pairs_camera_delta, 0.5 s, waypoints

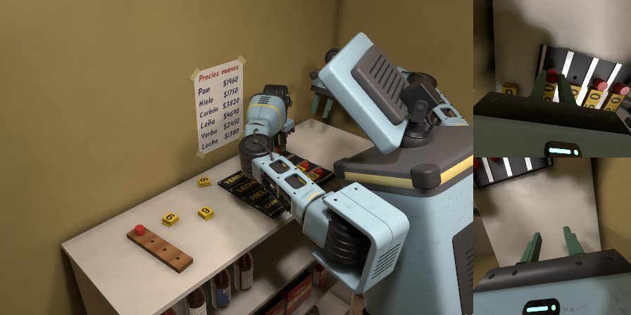R 317 -172 1532, -23 93 29, -69 -37 63, 44. L 154 -39 1430, 13 79 60, 69 37 -63, 23. Base. Camera 766, -1 -85 -52

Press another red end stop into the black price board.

R: position x=+0 y=+0 z=+0 | L: position x=+0 y=+13 z=+5 rotation rx=+0.0 ry=-0.4 rz=+0.7 grip=-10 | base forward=+0 left=+0 turn_left=+0.0
